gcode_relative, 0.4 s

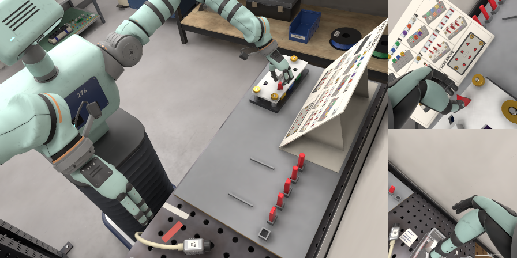R 525 -110 402, 0 0 -100, 100 0 0, 81, tips 13 -10 103, 18 89 104, 3 89 105. L 448 556 106, 3 5 -100, -100 3 -3, 20, tips 12 -23 105, 18 -56 105, 4 -56 105. Base. Camera 823 -149 866, -51 38 -78, 75 64 -18

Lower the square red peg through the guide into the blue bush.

T1 G91 G1 X-0.3 Y-0.4 Z0.1
T2 G91 G1 X30.7 Y-52.5 Z21.3 A-0.6 B0.5 C1.5 S20.4
